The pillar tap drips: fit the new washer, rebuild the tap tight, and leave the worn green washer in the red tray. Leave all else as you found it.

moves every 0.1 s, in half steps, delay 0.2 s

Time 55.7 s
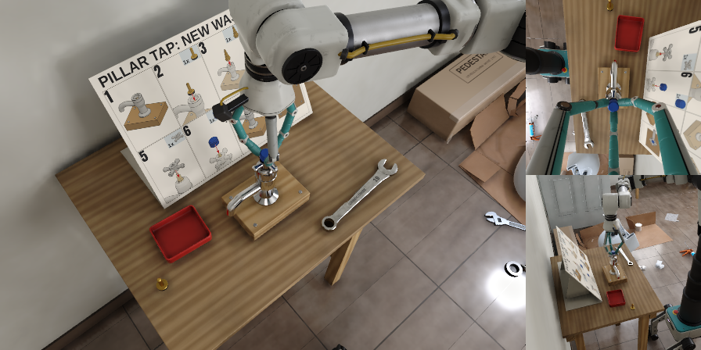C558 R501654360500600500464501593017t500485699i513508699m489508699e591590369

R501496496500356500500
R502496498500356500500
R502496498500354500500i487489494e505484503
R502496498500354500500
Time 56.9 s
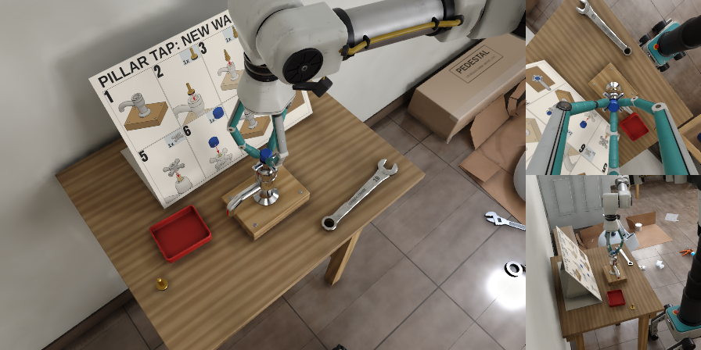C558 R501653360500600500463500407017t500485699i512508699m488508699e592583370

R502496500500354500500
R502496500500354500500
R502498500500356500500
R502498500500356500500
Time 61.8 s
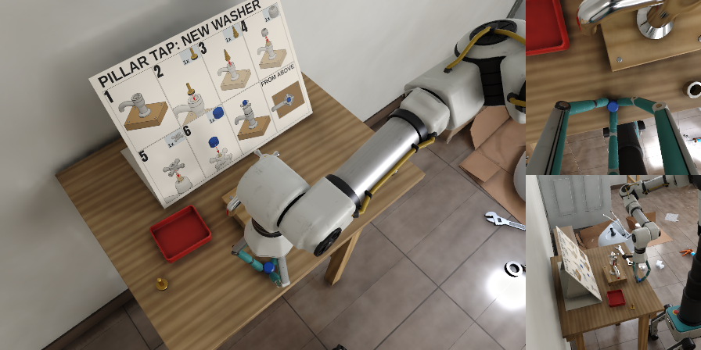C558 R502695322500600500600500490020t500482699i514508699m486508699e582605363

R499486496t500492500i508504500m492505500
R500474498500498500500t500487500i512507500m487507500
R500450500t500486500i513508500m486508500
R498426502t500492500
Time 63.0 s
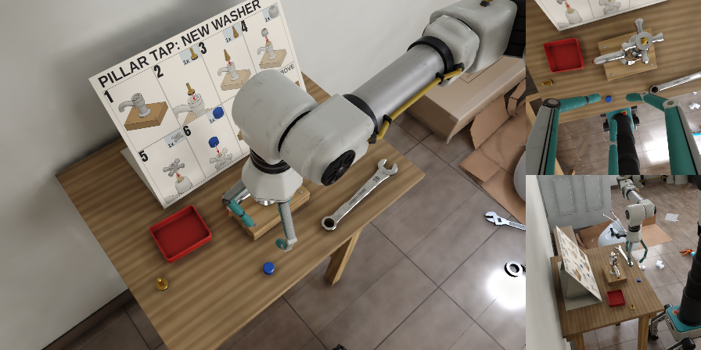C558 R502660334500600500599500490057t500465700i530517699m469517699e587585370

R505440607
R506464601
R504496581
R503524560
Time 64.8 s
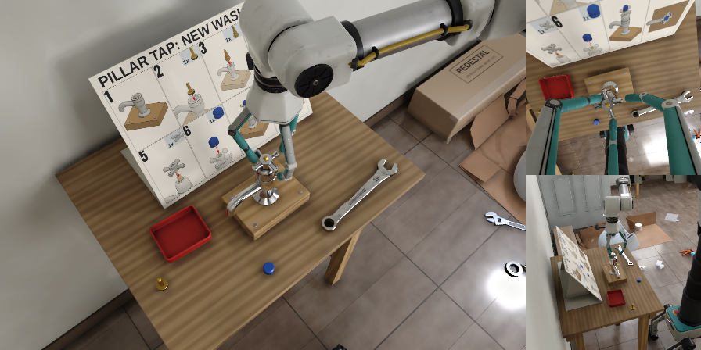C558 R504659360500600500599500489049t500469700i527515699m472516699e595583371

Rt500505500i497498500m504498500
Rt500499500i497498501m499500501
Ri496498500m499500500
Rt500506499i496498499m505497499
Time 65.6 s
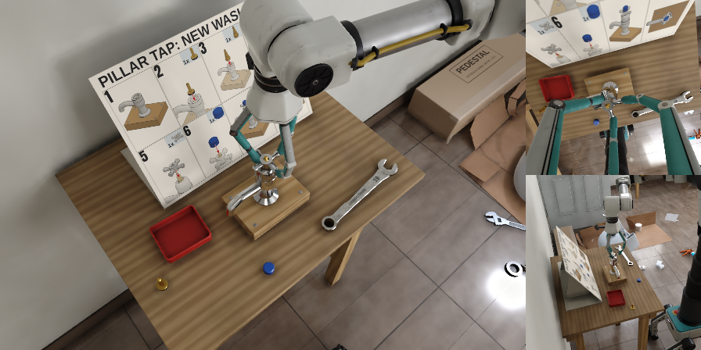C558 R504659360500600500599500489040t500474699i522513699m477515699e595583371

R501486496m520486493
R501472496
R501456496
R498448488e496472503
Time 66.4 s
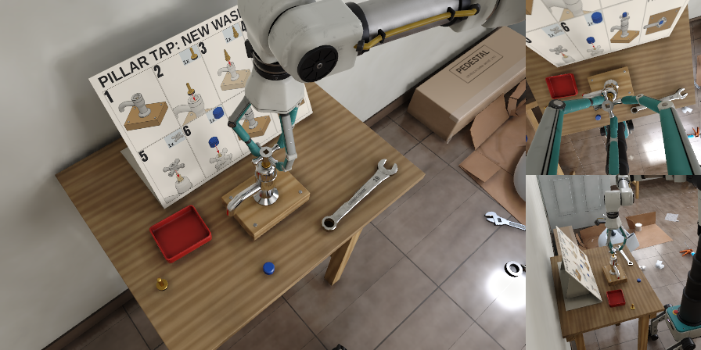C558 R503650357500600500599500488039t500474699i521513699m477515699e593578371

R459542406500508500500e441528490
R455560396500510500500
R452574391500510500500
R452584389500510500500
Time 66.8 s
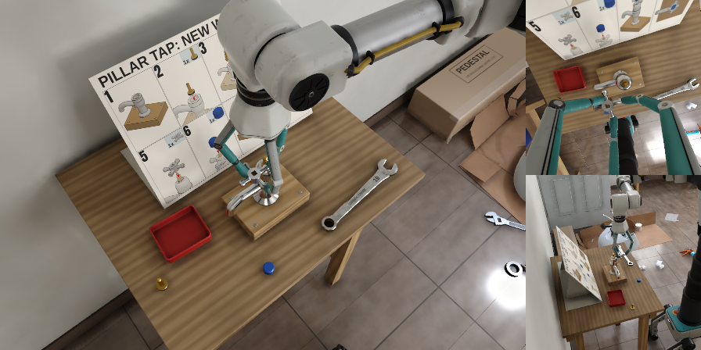C558 R496655344500600500599500484039t500474699i521513699m477515699e584581370

R452590391500512500500m519485493
R455592396500512500500
R459592404500512502500
R462588413500510502500
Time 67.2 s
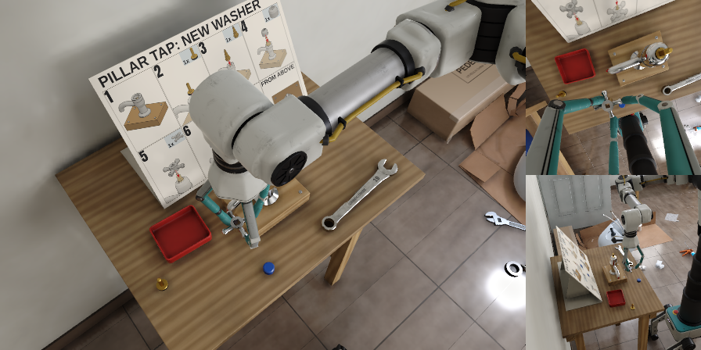C558 R489669327501600500598499478039t500474699i521513699m477514699e571591365

R468584424498508502500
R475576437500506502500
R479570449
R485560462500504500500
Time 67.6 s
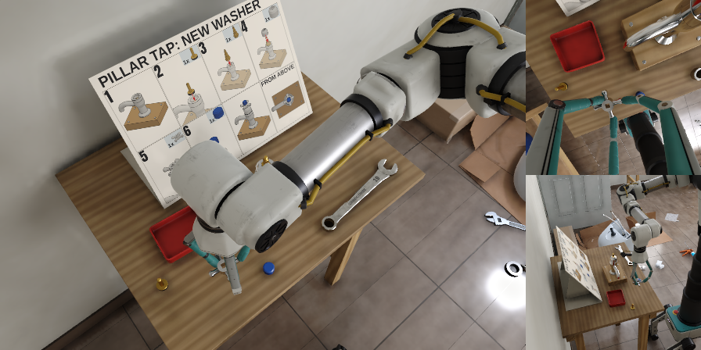C558 R483683315500600500596500473039t500474699i521513699m477514699e563601359

R492552475
R496542487
R499532492
R499520496500500502500
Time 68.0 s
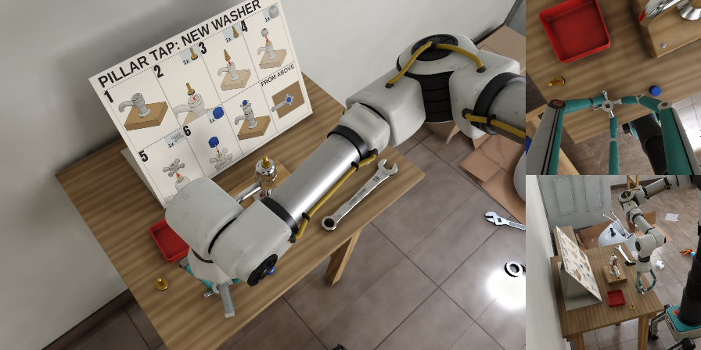C558 R481692310501600500596499472039t500474699i521513699m477514699e560606355

hold
hold
hold
hold
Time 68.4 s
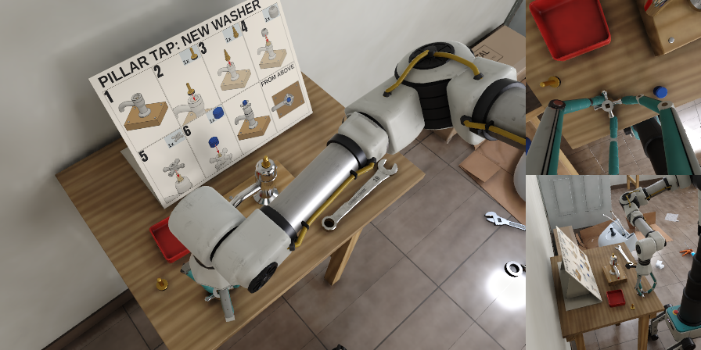C558 R481695310500600500596500471039t500474699i521513699m477514699e560608355

R499498496t500513497i486491496m515488495
R499498496500502500500t500504499i495497499m505496499
Rt500499500i501500500m499500500
Rt500499500i501501500m499501500
R500496498500502500500t500499500i501501500m499501500
R500494498t500498500i502501500m498501500
R500486498500500500500t500496500i503502500m497502500
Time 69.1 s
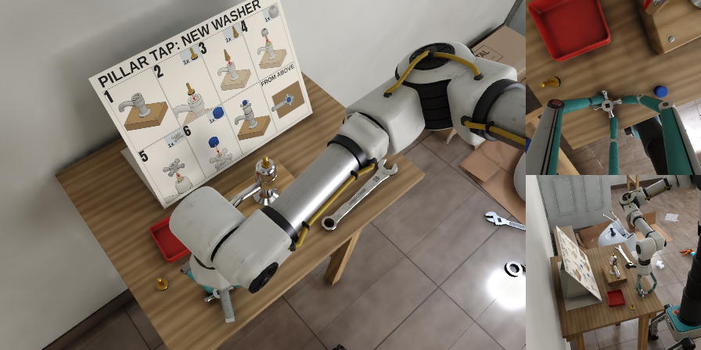C558 R481695310500600500596500471044t500472699i523514699m475516700e560608355

R500476498502498500500i504502500m497501500
R503454506505500503500i503501500m499500500
R509434517507504507500t500499500i502501500
R519414537510512512500
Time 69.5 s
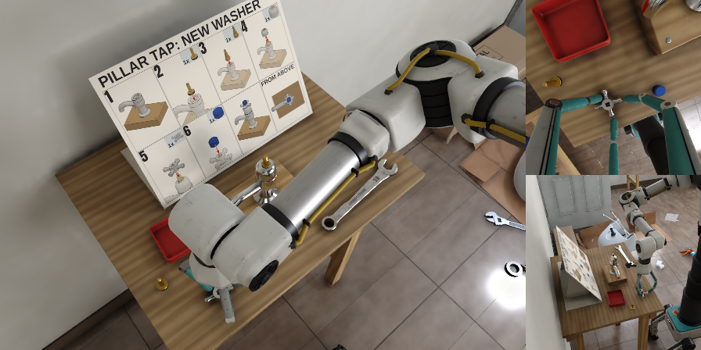C558 R481692310499600500596501471051t500468699i527516699m472517700e560606356

R530402556513516518500i501500500
R537396571516522524500
R541394580519524527500
R546400585519526529500m499500500
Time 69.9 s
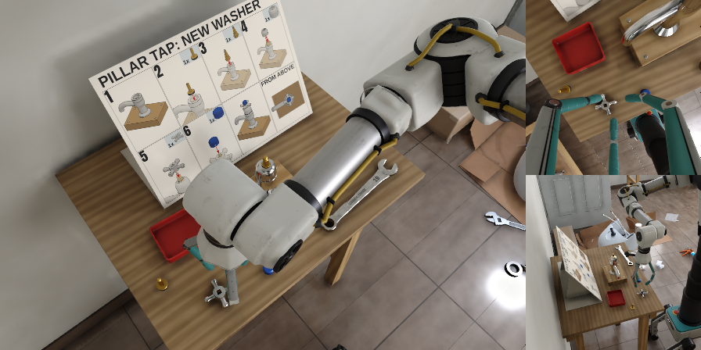C558 R484678319491599507593511464052t500467699i528516699m472517700e569600362

R547404591520528531500
R547408593520528533500
R547412595520526533500
R547422593518524531500
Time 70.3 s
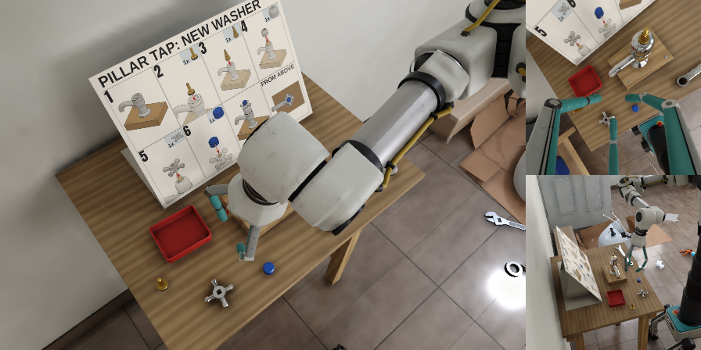C558 R491662334476595520583531453053t500467699i528516699m471517700e586594368

R545432592513522530500
R542448586510518525500
R536466577510514521500
R529498560507510515500
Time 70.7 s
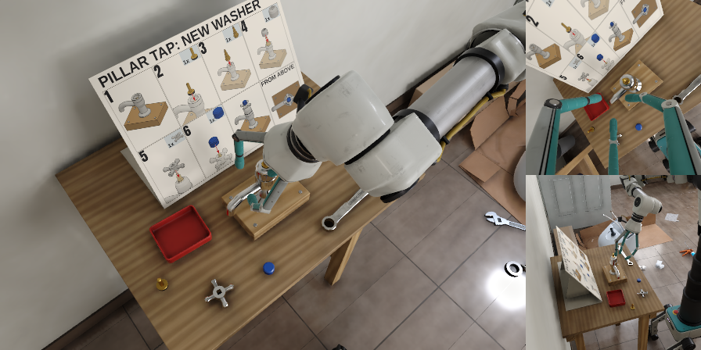C558 R497650350464588531570548447053t500467699i528516699m471517700e604590369

R519526541506508511500
R512552524503504508500
R506566509
R500566502
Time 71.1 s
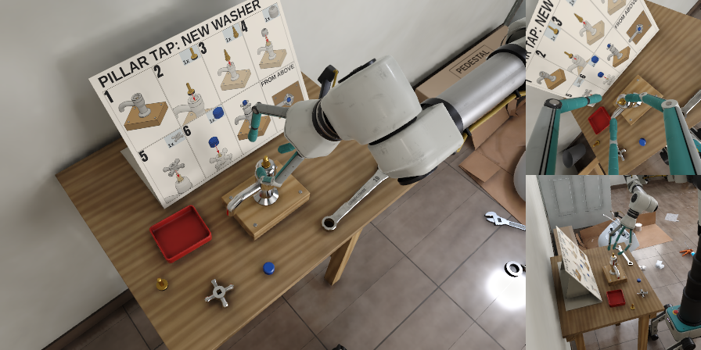C558 R501652359459584536563554445053t500467699i528516699m471517700e614592367

R500560498
R499546496
R500530498
R499516496
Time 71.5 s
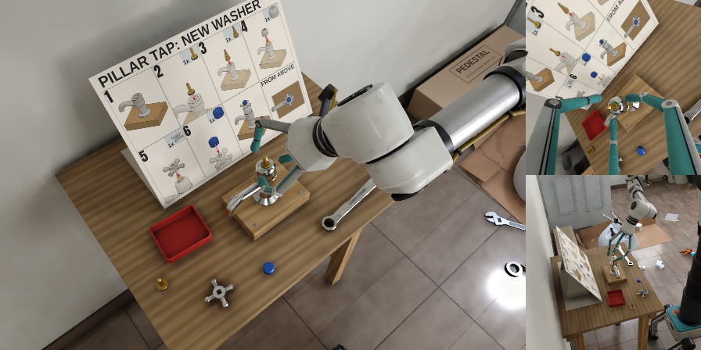C558 R501662360458584536563555445053t500467699i528516699m471517700e616597365

hold
hold
hold
hold
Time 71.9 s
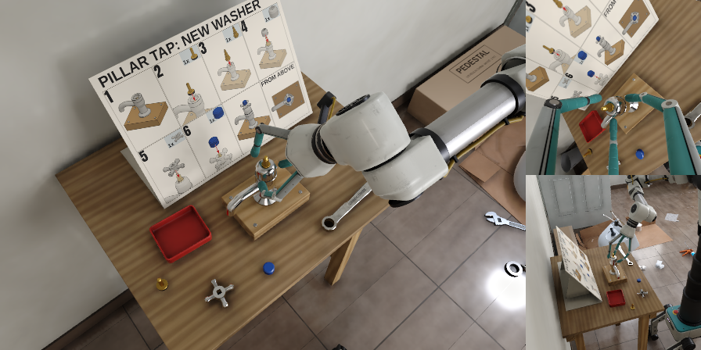C558 R501664359458583536563555445053t500467699i528516699m471517700e616598365

Rt500505500i496498500m504497500
hold
Rt500505500i496498500m504497500
Rt500505500i496497500m505498500
R500498498t500505500i496497500m505498500
Rt500505500i496498500m505498500
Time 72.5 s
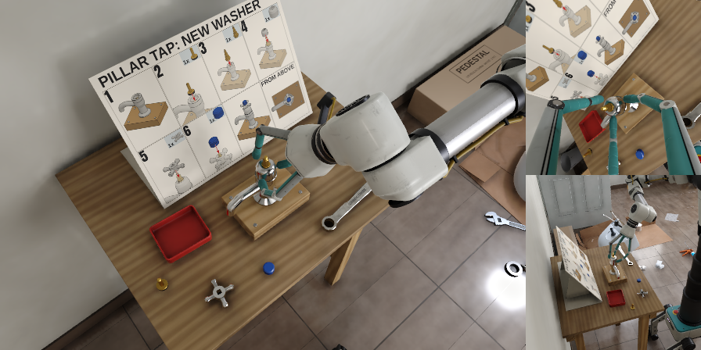C558 R501664359458583536563555445042t500473699i524514699m476514700e616599365

Rt500505500i500501500m500499500
Rt500504499i494497498m507496498
Rt500509497i487492496m514492496
Rt500513495i482488494m520489493
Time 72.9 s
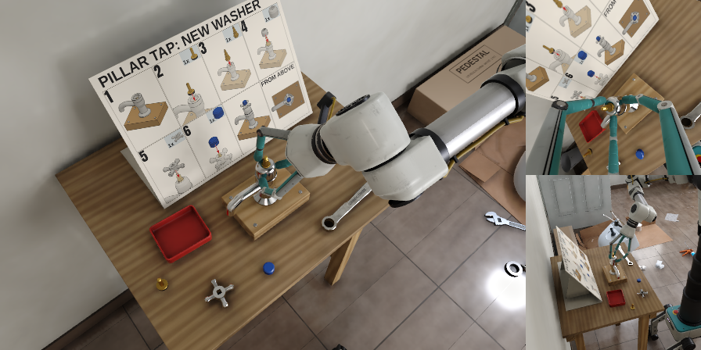C558 R501664360458583536563555445035t500478700i521513699m478513700e616598365

R500494498i483490494
R500488498
R500476498m518491494
R499462496t500511497i483490494m518490494
R499446496
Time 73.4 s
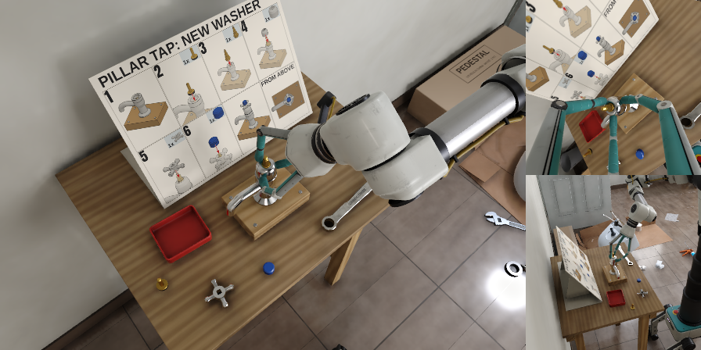C558 R501664360458584536563555445033t500479698i521512699m479512699e616598365

R499434496
R502428500
R509432503500502500500
R519448513i482491494
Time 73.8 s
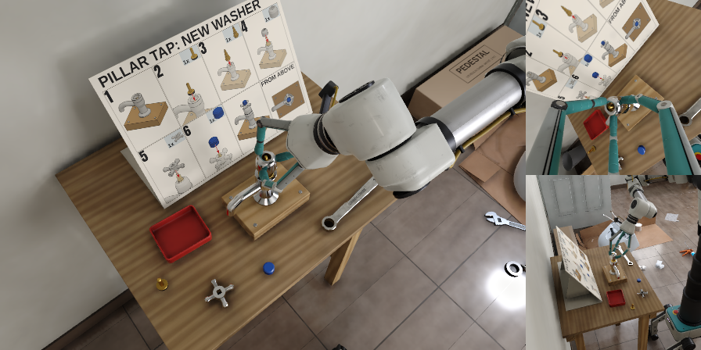C558 R501656360458583536563555445033t500479698i521511699m479512699e616594367

R535476526500504500500
R548504540
R562530550500506500500
R567552555500506500500
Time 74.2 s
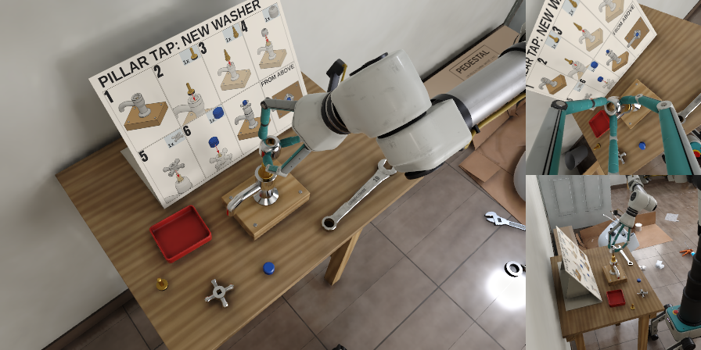C558 R505649363459583537562555444033t500479698i520512699m479512699e622590366

R571570558502508500500
R574584560502508500500m519491493
R571592556502508500500e571506467
R566596551500508500500
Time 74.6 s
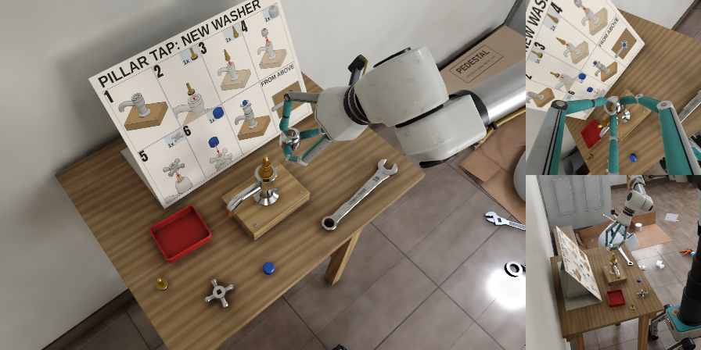C558 R515657372460583538560555442033t500479698i520512699m479512699e634591362

R557596545500508500500
R547592536500508500500
R537588528
R528580519502506500500
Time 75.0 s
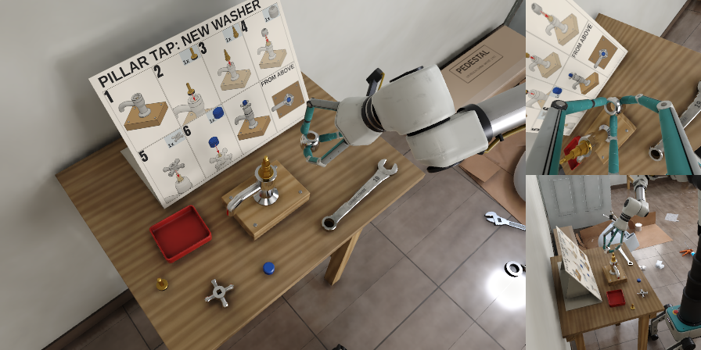C558 R526673381462583540557555439033t500479698i521512699m480512699e642593357

R519572513
R511562504
R504552501500502500500
R502538498
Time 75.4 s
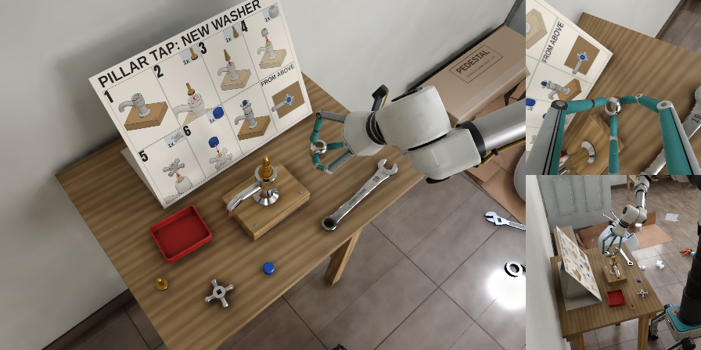C558 R530686384463583541556555438033t500479698i521512699m480512699e643597356

R500528498i481492494m519491494
R500516498
hold
hold
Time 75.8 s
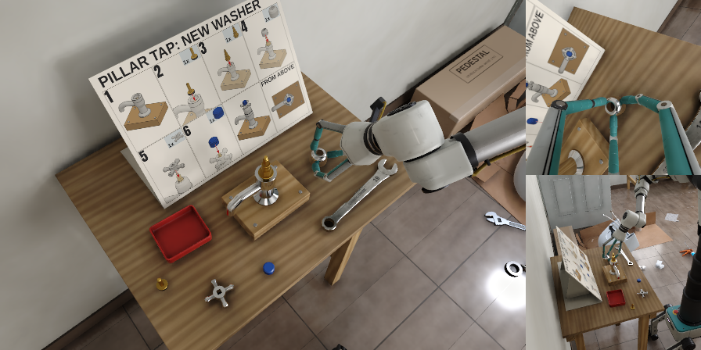C558 R531692385463583541555555438033t500479698i520512699m480512699e642600355

hold
Rt500508498i486494496m514494496
Rt500503500i495498499m505498499
R500498498502498500500t500499500i501500500m499500500
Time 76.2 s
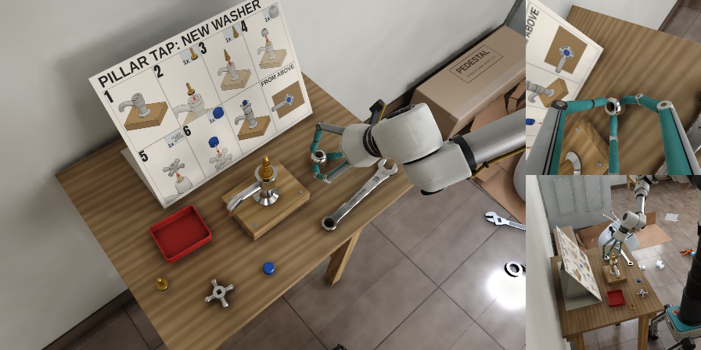C558 R531693385463583541555555438033t500479698i520512699m479512699e642600355

Ri501501500m499501500
R500496498t500499500i501501500m499501500
R500494498t500498500i502501500m499501500
R500486498500500500500t500495500i504502500m496502500
